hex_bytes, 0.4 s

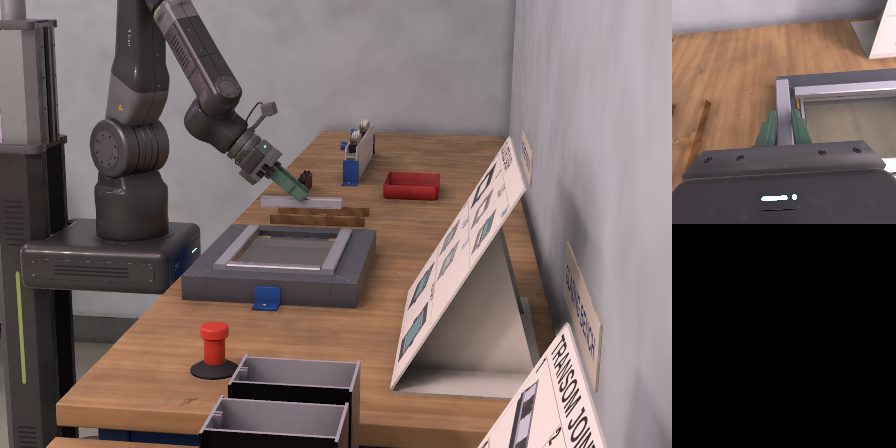R -61 384 1873, 77 63 -8, -10 0 -100, 21. Base. Camera 495, 0 23 97, 100 -1 0

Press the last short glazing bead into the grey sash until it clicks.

7599728847D2814821FFF800800800
